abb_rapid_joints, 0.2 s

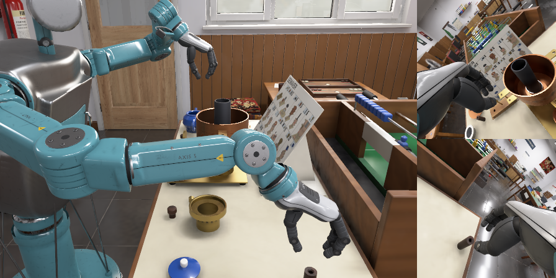R joints 98 41 -77 52 64 -55 25, 762 -402 120, 6 -1 -100, 98 -18 7, 35, tips 15 22 124, 24 73 125, 6 72 125. L joints 112 44 -62 119 68 -102 65, 543 178 306, 8 0 -100, -100 1 -8, 14, tips 15 -33 124, 23 -62 125, 6 -61 125. Torso joints 153. Base. Camera 593 -862 529, -3 92 -40, 100 3 -1
T_ROB_R: MoveAbsJ [98.2,41.0,-76.5,52.1,64.1,-54.8,25.4], vmax, fine, tool0;
T_ROB_R: g_MoveTo 35.4;
T_ROB_R: Set_thumb [14.9,21.9,124.0];
T_ROB_R: Set_index [23.8,72.5,125.1];
T_ROB_R: Set_middle [6.4,72.1,124.9];
T_ROB_L: MoveAbsJ [111.6,44.2,-62.0,118.5,68.0,-102.0,65.3], vmax, fine, tool0;
T_ROB_L: g_MoveTo 14.0;
T_ROB_L: Set_thumb [14.8,-32.6,124.0];
T_ROB_L: Set_index [23.3,-61.8,124.9];
T_ROB_L: Set_middle [6.3,-61.4,125.2];
Set_torso [152.7];
Set_base [0.0,0.0,0.0];

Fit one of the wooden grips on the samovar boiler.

T_ROB_R: Set_thumb [15.0,21.7,124.0];
T_ROB_R: Set_index [23.8,71.8,125.1];
T_ROB_L: g_MoveTo 14.3;
T_ROB_L: Set_thumb [14.7,-32.6,124.0];
T_ROB_L: Set_index [23.3,-61.6,124.8];
T_ROB_L: Set_middle [6.3,-61.7,124.9];
